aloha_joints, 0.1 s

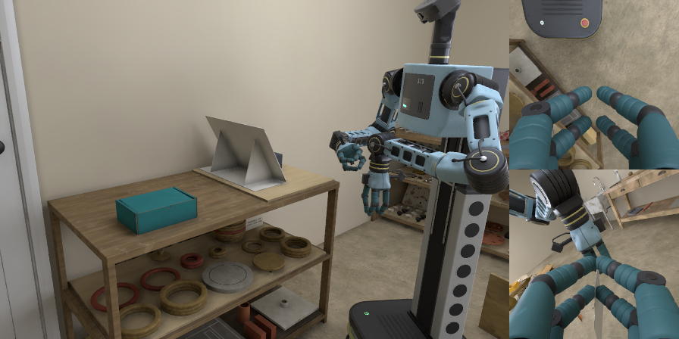R joints -14 35 -23 121 102 -55 39, 307 -2 199, 3 99 -15, 88 -10 -47, 0, tips 19 -4 130, 19 9 130, -19 8 131, -19 -5 131. L joints 18 52 -52 132 45 -96 -27, 302 175 92, 0 0 -100, 0 100 0, 4, tips 19 10 131, 19 -10 131, -19 -10 131, -19 10 131. Torso joints 766. Base. Camera 831 1285 565, -12 -95 -28, -99 12 2
[0.310, 0.899, -0.899, 2.303, 0.782, -1.674, -0.475, 0.04, 0.019, 0.010, 0.131, 0.019, -0.010, 0.131, -0.019, -0.010, 0.131, -0.019, 0.010, 0.131, -0.237, 0.602, -0.394, 2.120, 1.778, -0.956, 0.672, 0.00, 0.019, -0.004, 0.130, 0.019, 0.009, 0.130, -0.019, 0.008, 0.131, -0.019, -0.005, 0.131, 0.766, 0.000, 0.000, 0.000]

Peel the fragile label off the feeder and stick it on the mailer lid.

[0.311, 0.898, -0.898, 2.300, 0.784, -1.673, -0.477, 0.04, 0.019, 0.010, 0.131, 0.019, -0.010, 0.131, -0.019, -0.010, 0.131, -0.019, 0.010, 0.131, -0.234, 0.601, -0.395, 2.117, 1.777, -0.956, 0.673, 0.00, 0.019, -0.002, 0.129, 0.019, 0.005, 0.129, -0.019, 0.003, 0.129, -0.019, 0.000, 0.129, 0.766, 0.004, 0.003, -0.005]
